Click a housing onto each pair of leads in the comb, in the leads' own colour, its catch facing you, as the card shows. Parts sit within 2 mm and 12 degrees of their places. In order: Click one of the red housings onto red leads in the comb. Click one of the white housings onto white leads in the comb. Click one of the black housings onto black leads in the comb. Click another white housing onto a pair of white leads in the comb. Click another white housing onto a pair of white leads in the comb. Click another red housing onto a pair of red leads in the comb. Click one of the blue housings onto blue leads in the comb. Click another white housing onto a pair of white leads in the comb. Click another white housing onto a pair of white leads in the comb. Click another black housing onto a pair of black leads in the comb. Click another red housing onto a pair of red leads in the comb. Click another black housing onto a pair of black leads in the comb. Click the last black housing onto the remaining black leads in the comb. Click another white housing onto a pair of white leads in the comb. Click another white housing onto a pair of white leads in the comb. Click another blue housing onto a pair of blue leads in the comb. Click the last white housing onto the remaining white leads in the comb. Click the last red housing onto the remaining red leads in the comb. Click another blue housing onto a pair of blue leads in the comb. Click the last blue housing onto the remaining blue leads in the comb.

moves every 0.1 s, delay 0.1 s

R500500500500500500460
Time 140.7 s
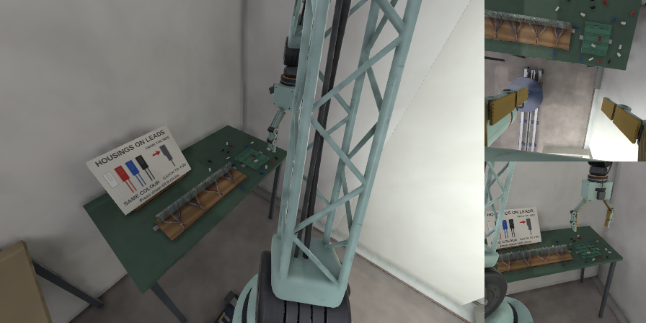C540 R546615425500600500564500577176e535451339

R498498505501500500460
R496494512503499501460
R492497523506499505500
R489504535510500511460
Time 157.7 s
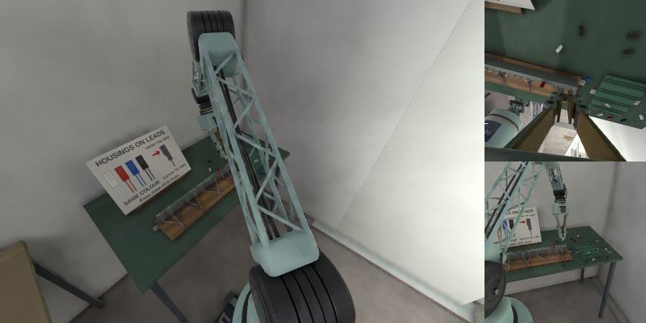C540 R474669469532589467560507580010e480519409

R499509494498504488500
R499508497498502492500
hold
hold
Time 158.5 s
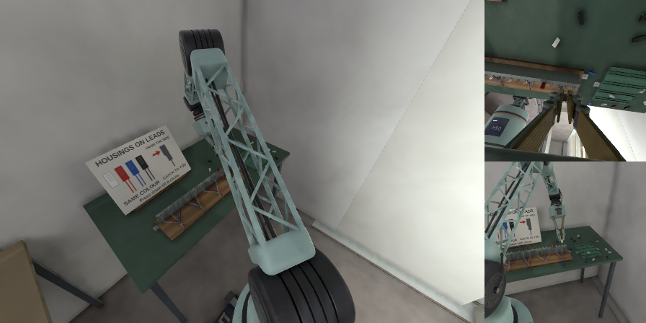C540 R474673467544582463564500577010e471530412

R501510500
R500509500501499500500
R500507500
R500505500
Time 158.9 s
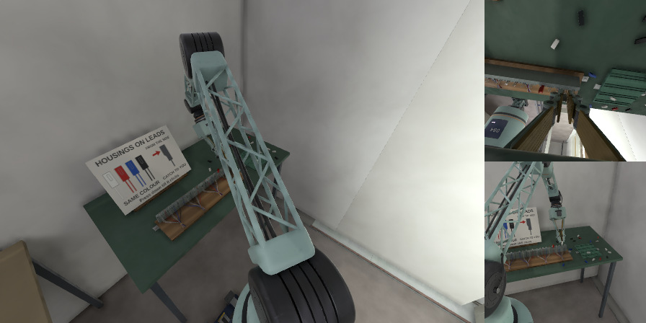C540 R474676467544582464564500577010e471532413

hold
hold
hold
R500505500
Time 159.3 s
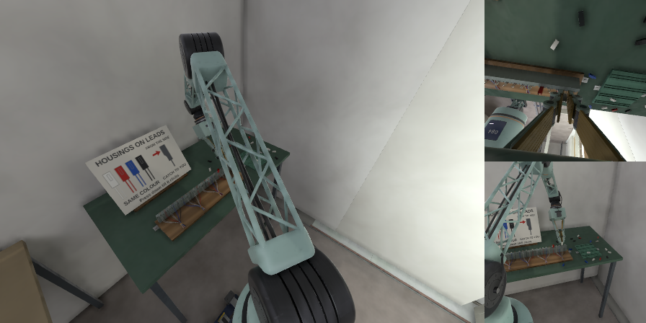C540 R474677467544582464563500577010e471532413

R500510500
R500513500
R500513500
R500511500
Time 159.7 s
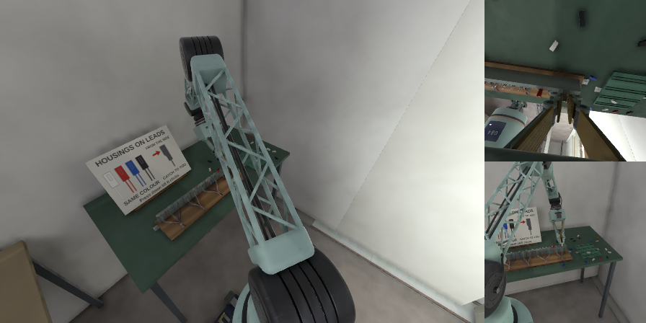C540 R474680467545582463564500577010e470534414

R500509500
hold
hold
R500506500
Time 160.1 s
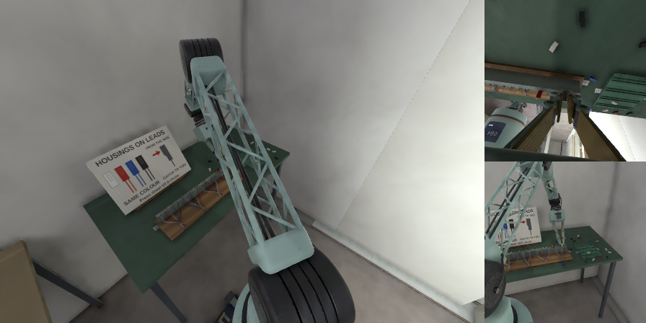C540 R474681467545582464563500577010e470536415

R500507500
hold
hold
R500503500
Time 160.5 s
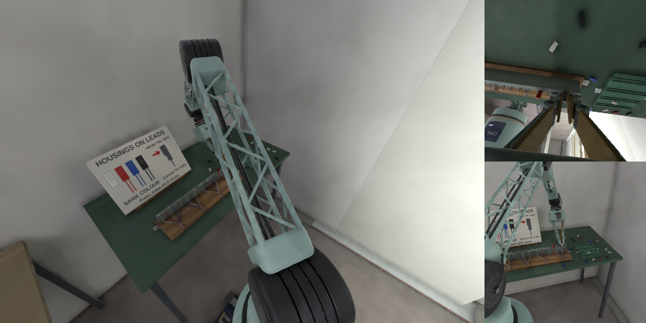C540 R474681467545581463563500577010e470536415

R500499500
R500498500
R500498500
hold
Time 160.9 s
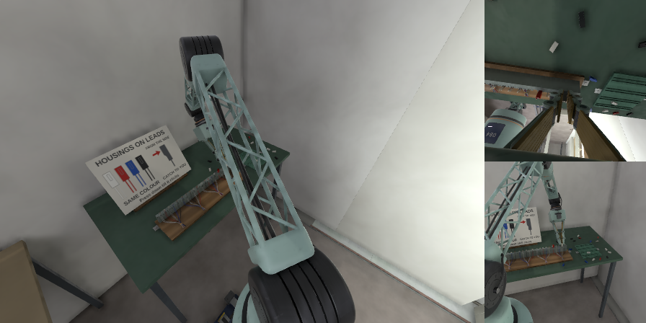C540 R474681467544583465563500577010e470534414

hold
R500498500499501500510
R500498500500500500504
hold
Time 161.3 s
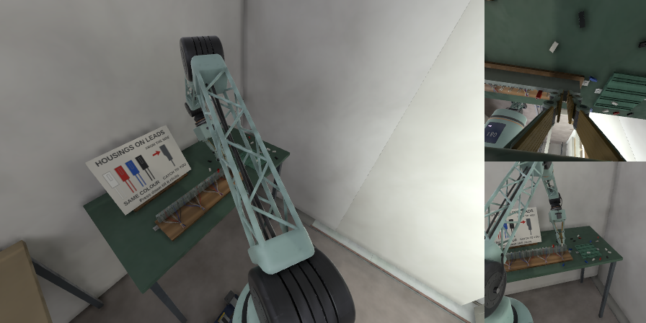C540 R474681467543582464564500577010e471534414

hold
R500499501
R500496500
R500492500
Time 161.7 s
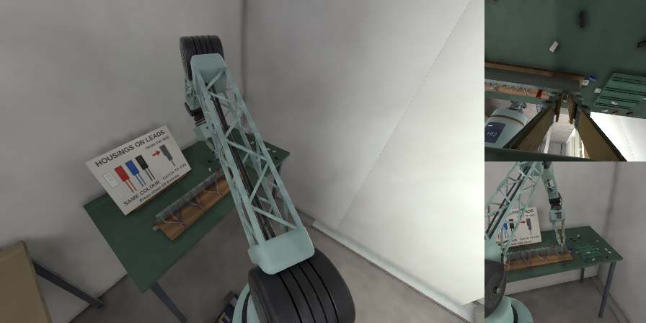C540 R474680467544582464563500577014e471534414

R500490500
R504487502501501503500
R512484505502502507500
R520484507505503514505
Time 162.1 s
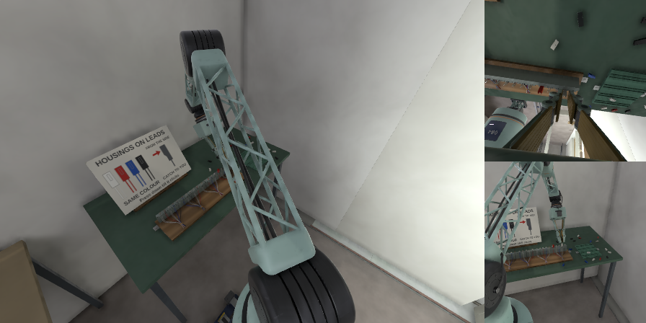C540 R475675468542584465564500577014e472530413

R524487508508503521500
R528489508512503526500
R532491510515504528500
R535493512517505527500
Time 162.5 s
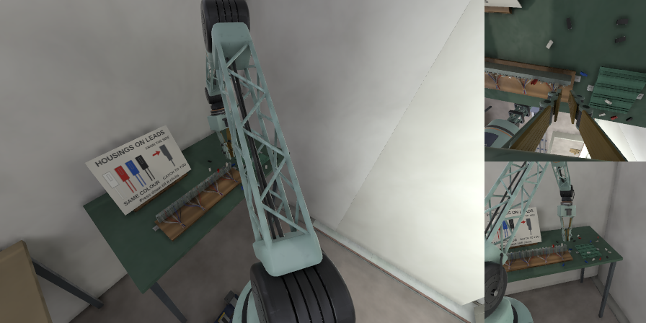C540 R485671471516595475565509575019e490513409

R540495514519506525500
R542497514520507520500
R543499513519507514500
R540501513517506510500
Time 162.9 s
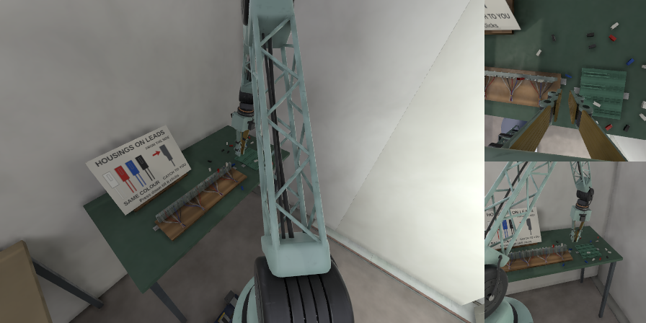C540 R500669476485599500568511573019e515497401

R540503514515505507500
R543504515513505505500
R544507515511505504500
R545509516510505505500
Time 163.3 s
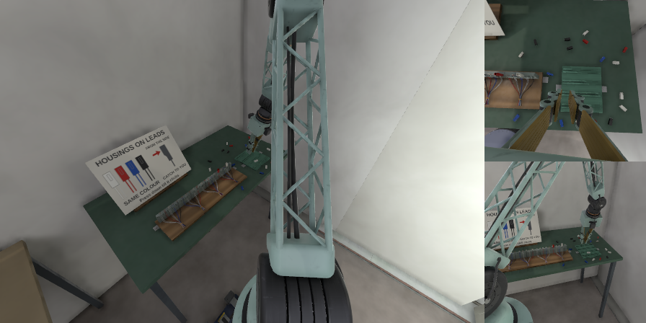C540 R517670482476595520572503569019e532493398

R544510516509504506500
R543510517509504507500
R542512516509504508500
R541513515511504510500
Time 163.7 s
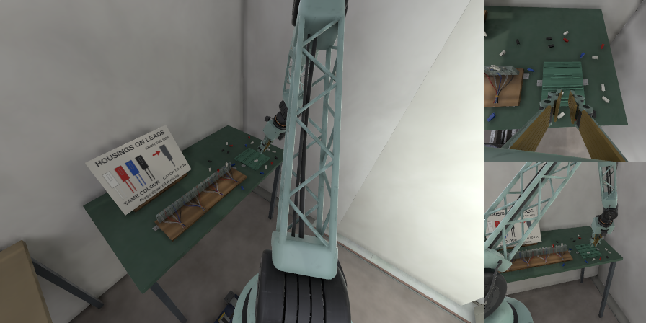C540 R535675488469590532576502565019e547497400

R540513515512504511500
R539516514513505511500
R538518513515506510500
R533521511516506509500
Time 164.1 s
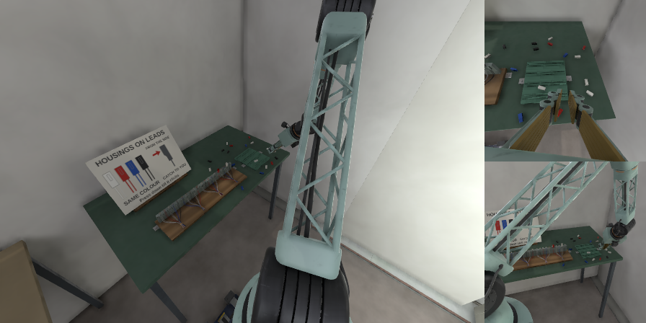C540 R551681494460579547579504561019e566507403

R526521508515506507500
R517519505512505505500
R508515502
R502509501504502501500
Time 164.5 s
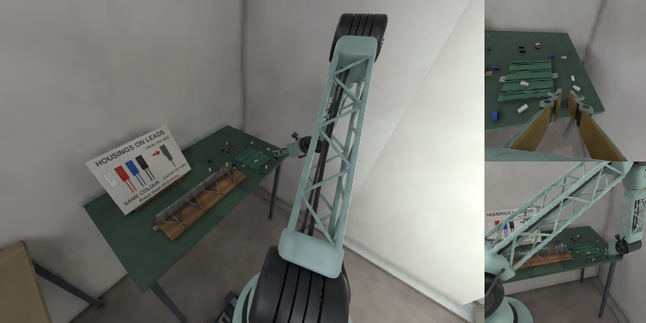C540 R561689497457566562583501556019e581521407

hold
R500501500
hold
hold
R500506500
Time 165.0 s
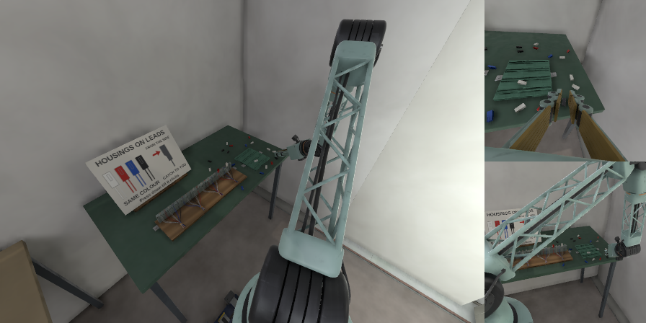C540 R561690497458564564583500555019e582524409

R500511500
R500514501
R500512501
R500509500
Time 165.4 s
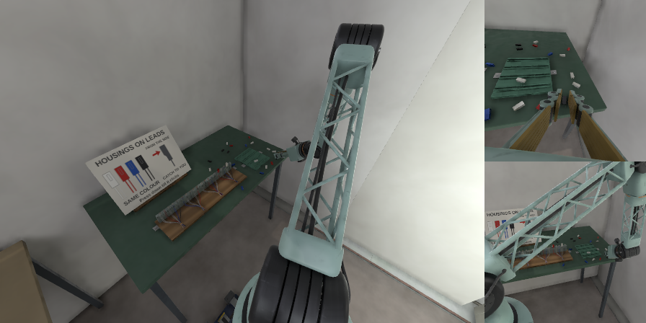C540 R561694497458564564583500555019e583527410

R500506500
R500503499
R500502500500500500481
hold
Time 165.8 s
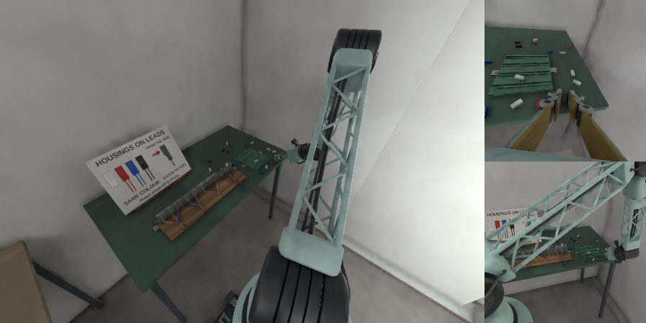C540 R561697497458564564583500555019e583530411

hold
hold
hold
hold
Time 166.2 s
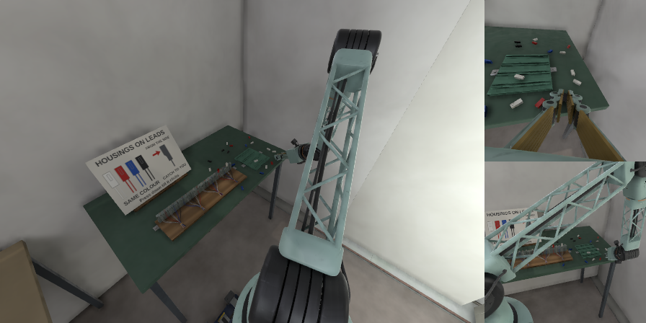C540 R561697497458564564583500555010e583530411

hold
R500497500
R499493500
R497485499498499499500
R492478498496498499500
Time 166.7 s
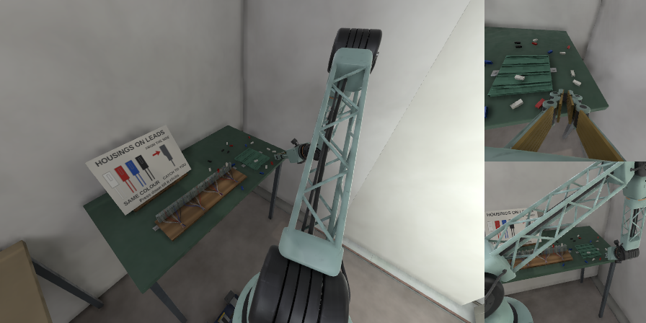C540 R561696497458564564583500555010e583529411

R483472495491495497500
R473471493487493494500
R468473492484493491500
R466478491485494490500
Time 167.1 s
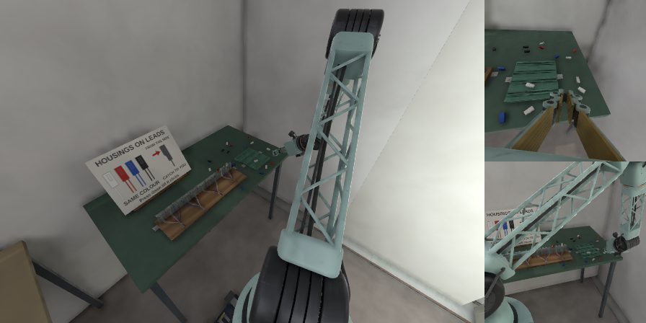C540 R554686495457571555580502560010e575516406

R465481490487494489500
R464483489489494489500
R462484488490495489500
R460486488490496490500
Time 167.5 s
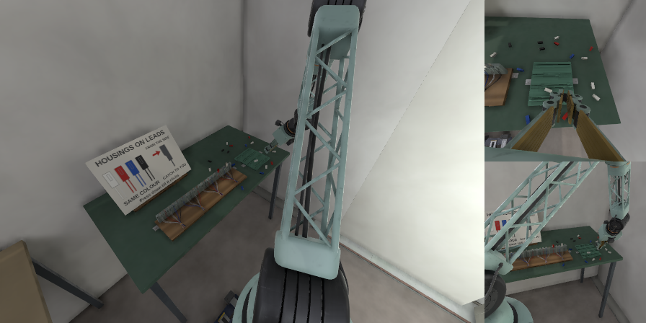C540 R541677491464585539576502565010e557502402

R458487486490496491500
R457487486490495493500
R456489486489495494500
R457491487488494495500
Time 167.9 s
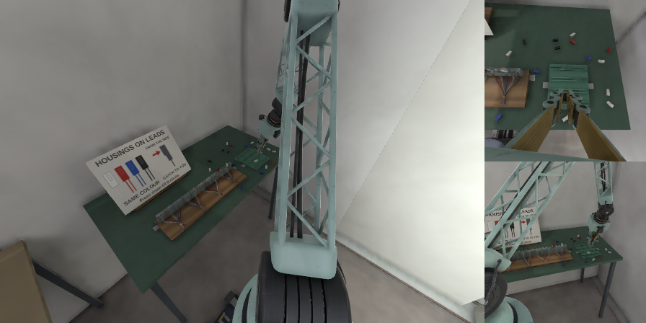C540 R524671486473593526572502569010e540495399

R459493487487494495500
R461495487485494494500
R461497488483494491500
R461499489481494488500
